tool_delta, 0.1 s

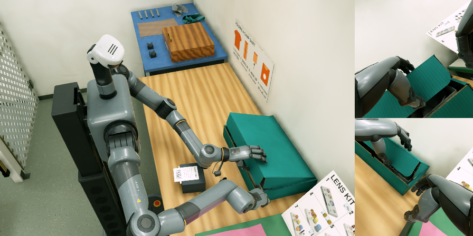R 237 1102 631, -7 98 19, 89 -3 46, 58, tips 16 10 124, 27 84 125, 6 84 125, -16 84 121. L 283 1058 796, 70 71 1, -71 70 -1, 76, tips 17 1 123, 28 -92 124, 6 -92 124, -17 -92 121. Base. Camera 1214, -4 69 72, 100 6 0

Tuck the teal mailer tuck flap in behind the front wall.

R500501501500500500501t500500500i500499500r500500500 L498497507501500500485t500494501i500500500m500499500r500500500
